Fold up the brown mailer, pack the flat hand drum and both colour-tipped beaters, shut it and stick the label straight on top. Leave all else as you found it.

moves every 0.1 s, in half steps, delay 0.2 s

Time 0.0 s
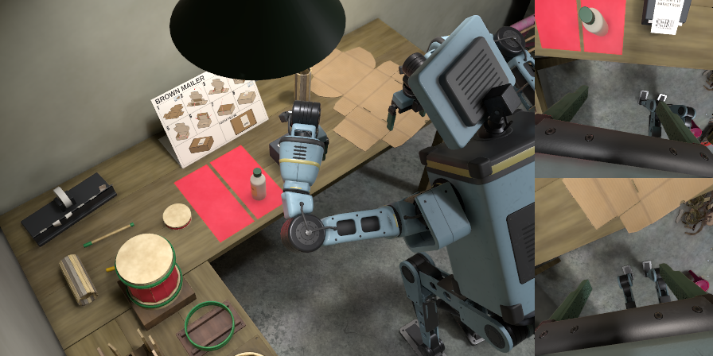C554 R604833547500600500588500547110e672788579 L523827500500600500589500546110e519807431

hold
R501494498e496506501 L500494500
R501478498e493514502 L501478498e501480498
R501462498e490508499 L501460498502500501500e503466499
R501454498e491500497 L500454500e501464503
R500458500e493492496 L500460500e501466504
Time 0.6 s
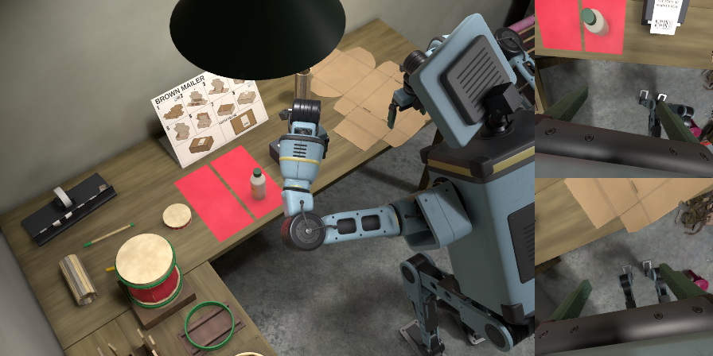C554 R604829547500600500588500547110e672790579 L523824500500600500589500546110e519805431

R499464502e496488494 L500466500e501464503
R499472502e496488494 L499470502e503462499
R500484500e497496497 L499482502498500499500e501470496
R500498500e494506498
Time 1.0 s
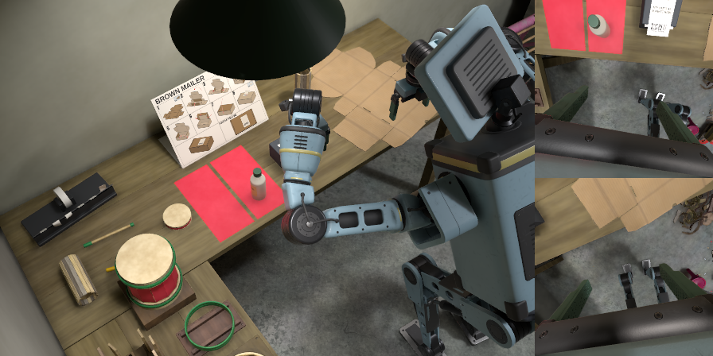C554 R604820547500600500589500547110e670788578 L523815500500600500589500546110e519797431

L499504502
L500502500
R500496500
hold
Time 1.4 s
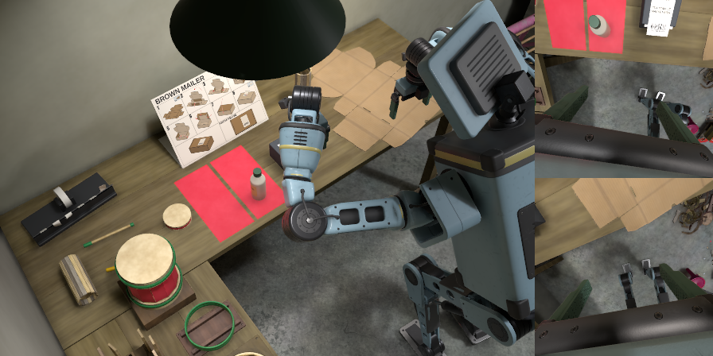C554 R604820547500600500588500547110e669789578 L522814500500600499589500546110e519793431

B501499501
B502496503
B504491506
B506487509
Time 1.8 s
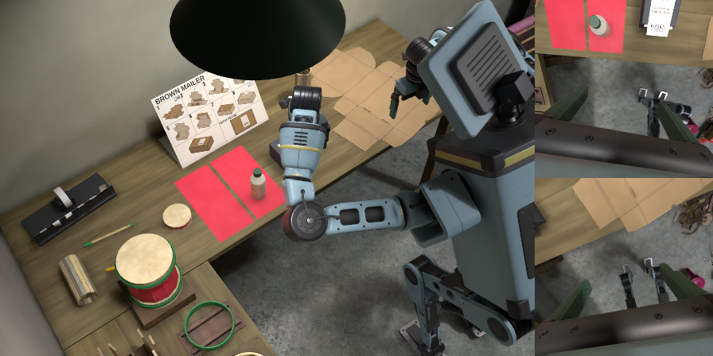C554 R604819547500600500588500547110e669788578 L523814500500600500589500547110e519793431

B509483511
B511479514
L499500502 B512476516
B513473518
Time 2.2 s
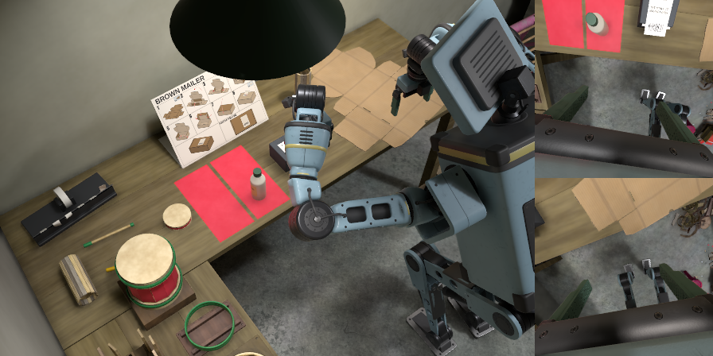C554 R606819551500600500587500549110e670788583 L526814501500600500587500549110e524793432

B515470520
B517468522
B518466524
B518465525
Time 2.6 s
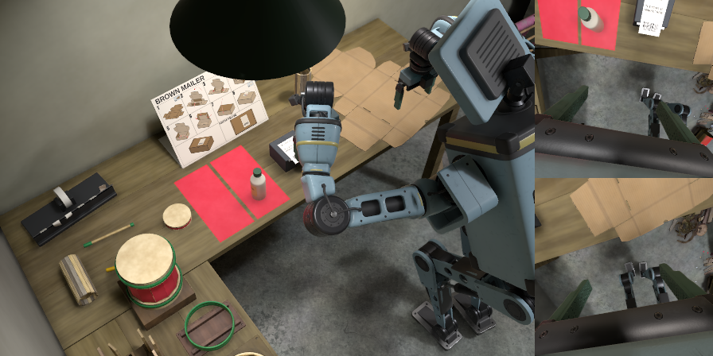C554 R609819559500600500584500554110e671788593 L531814504500600500584500554110e533793435

B519464525
B519463525
B519463525
B519463525
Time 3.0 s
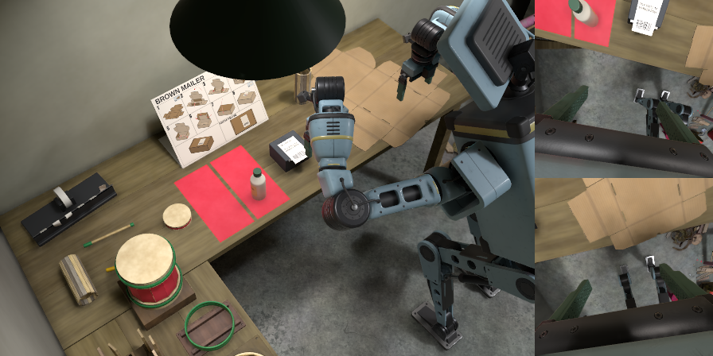C554 R611819569500600500580500561110e670788608 L538814508500600500580500560110e545793440

B518465524
B518467523
B517468522
B515470520
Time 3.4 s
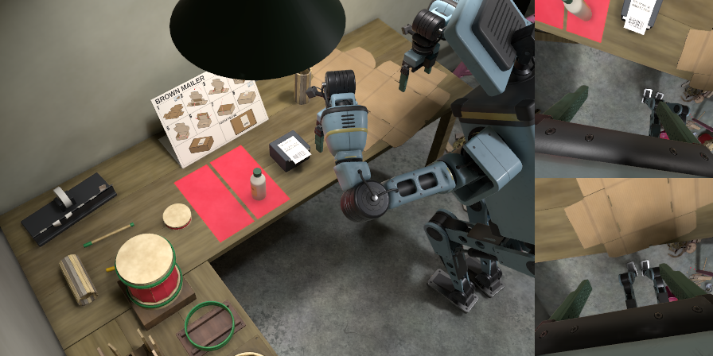C554 R613819579500600500575500566110e669788623 L545814514500600499575500566110e557793445

B513473518
B512476516
B511480514
B508484511
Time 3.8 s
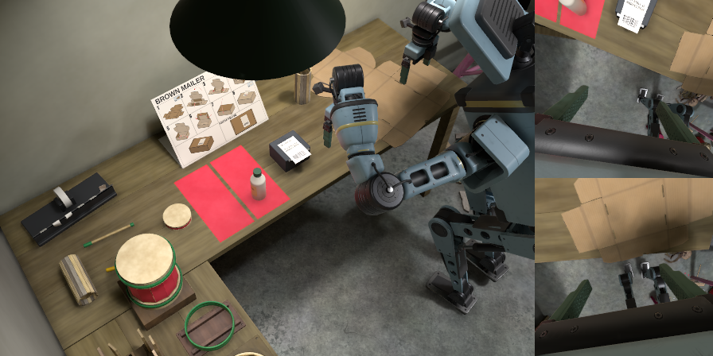C554 R614819588500600500571500571110e667788635 L550814518500600500571500571110e566793451

B506487509
B504491506
hold
hold
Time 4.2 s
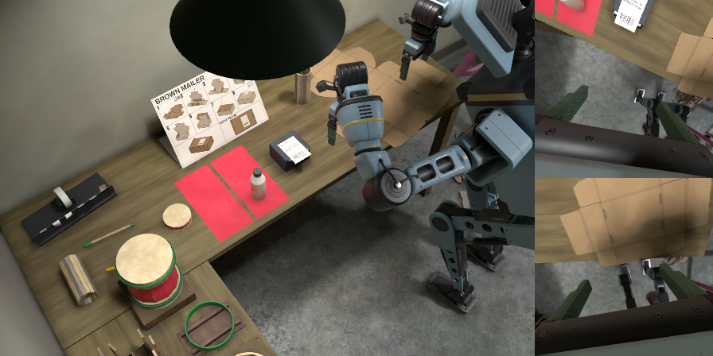C554 R614819592500600500568500573110e666788642 L553814520500600499568500573110e572793454

hold
hold
hold
hold
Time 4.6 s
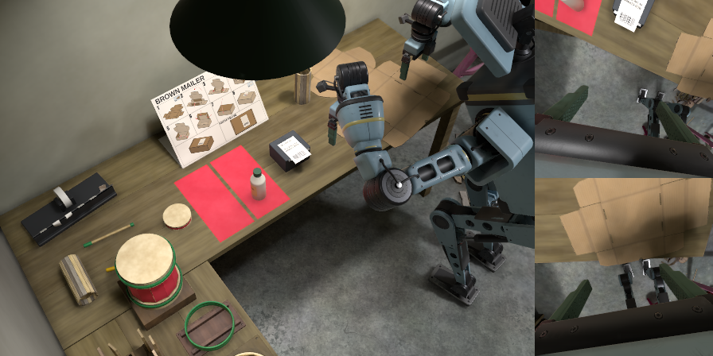C554 R614819592500600500568500573110e666788643 L553814520500600500568500573110e572793455

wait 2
R501500498
R499502496496502501500
R499502489492504499500
R501504485488506498500e501502503
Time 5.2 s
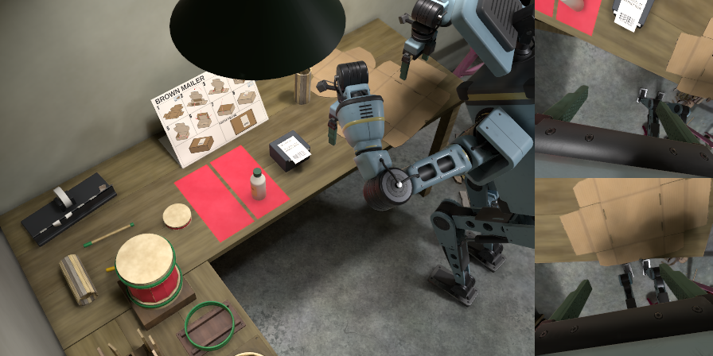C554 R614819592500600500568500573110e666788643 L553814520500600500568500573110e572793455

R501504477484508499500e504502506
R501502473479510499500e506506508
R502502469475514498500e506504508
R502500465472516495500e509508511
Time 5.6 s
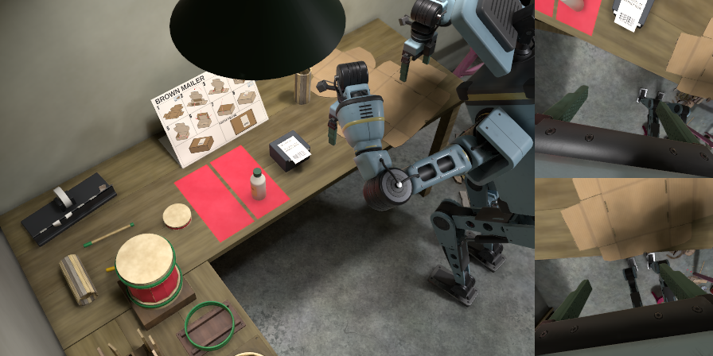C554 R614820589500600491571506570110e666789643 L553814520500600500568500573110e572793455

R501496460468518493500e509508511
R500492458463522491500e512508515
R498486455461524491500e510514514
R497478453458526488500e512512515
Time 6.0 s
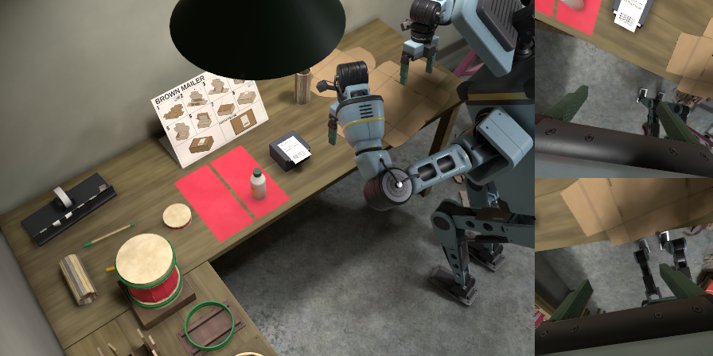C554 R615820581501596470579517558110e668791645 L553814520500600500568500573110e572793455

R495472452453530484500e515514518
R492462455450534481500e515516518
R488456460449536476500e515522518
R483446464446538473500e517520518
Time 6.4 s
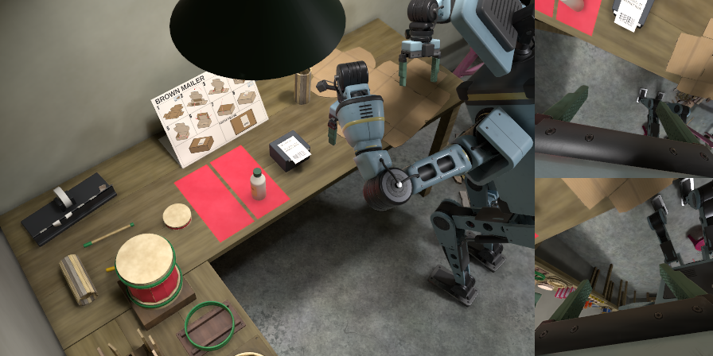C554 R614815571500581441591524534110e670793649 L553814520500600500568500573110e572793455

R476440473443540468500e519520519
R469434485440542465500e521516520
R461430497438544460500e523518520
R451430513437544455500e519522517
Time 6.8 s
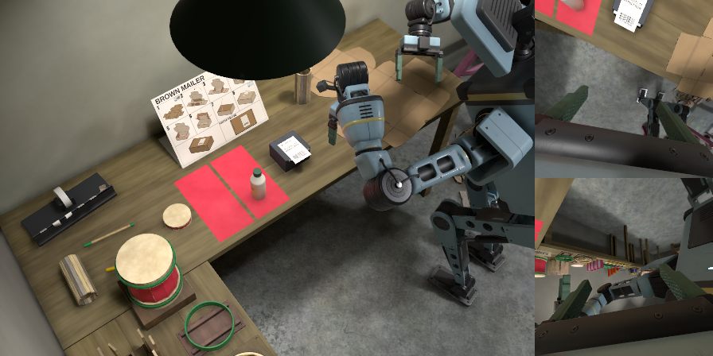C554 R610804563493552415599511498110e674797652 L553814520500600500568500573110e572793455

R443432529436544453500e521522518
R438438546433546449500e523522519
R432448563432546447500e525522519
R428460581430544444500e522522516
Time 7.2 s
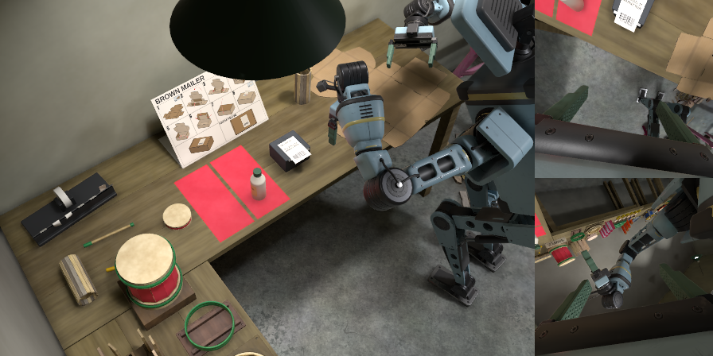C554 R600788565472513405590469469110e678801656 L553814520500600500568500573110e572793455

R425478597426544443500e524522517
R426496610427546441500e528520518
R433516621427544441500
R441536630425546441500
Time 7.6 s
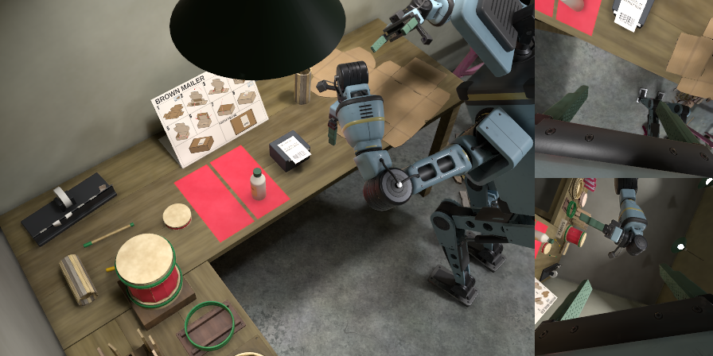C554 R584780583440483422555420475110e683805660 L553814520500600500568500573110e572793455

R448558632425546441500
R462576631429546442500
R475592629431546442500
R491602624430548444500
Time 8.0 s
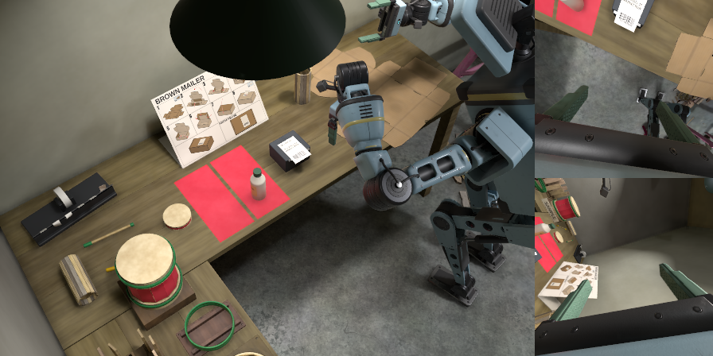C554 R571787610411483458510402517110e689809663 L553814520500600500568500573110e572793455

R507612616434550446500
R520616608438550447500
R533612596441550450500
R547608586444552453500
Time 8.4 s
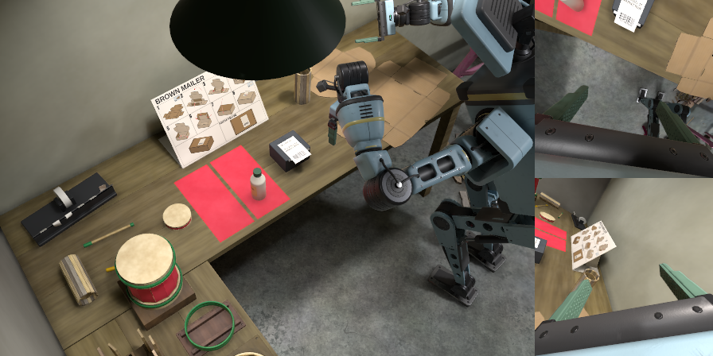C554 R569809638401512495488426566110e695812666 L553814520500600500568500573110e572793455

R555600574450550455500e513502505
R561592563452550456500e511496504
R566580554455548457500e509496503
R570574543460546461500e505494504
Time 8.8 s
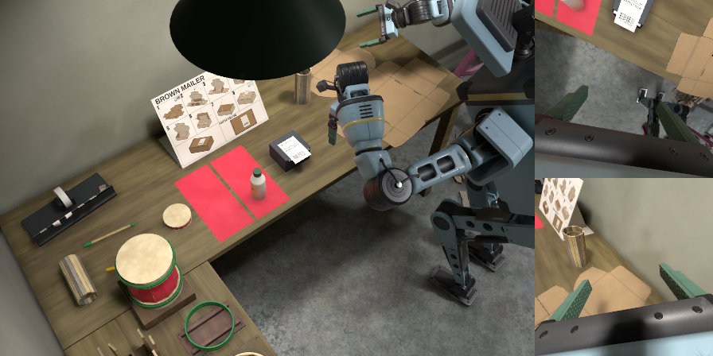C554 R579833656415549517499465594110e698814667 L553814520500600500568500573110e572793455

R571560533466544463500
R570548524470540464500
R566540518471538467500
R563534513474536470500
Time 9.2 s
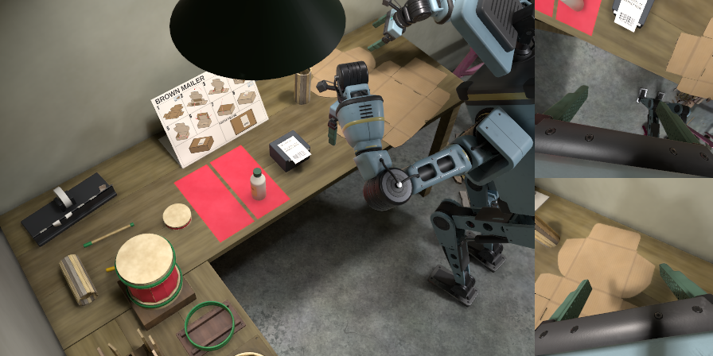C554 R594850666441577523527492596110e701814668 L553814520500600499568500573110e572793455

R559526507478532471500e504492501
R554518504481528475500e499488502
R548512502484524478500
R542510500488520481500
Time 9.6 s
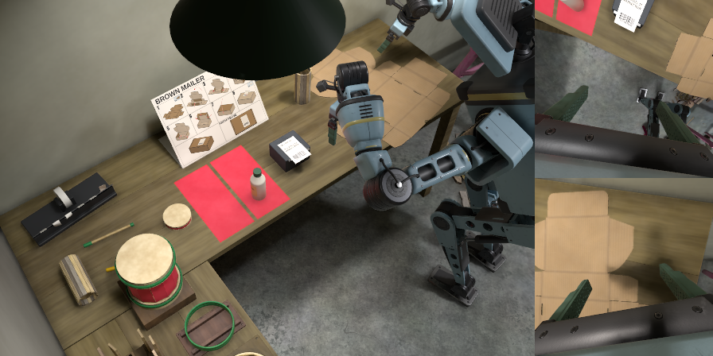C554 R608857669467592518551501586110e701813668 L553814521500600500568500573110e572793455

R534506499491516484500
R528504499492514487500
R522502499493510489500
R515502499496506492500
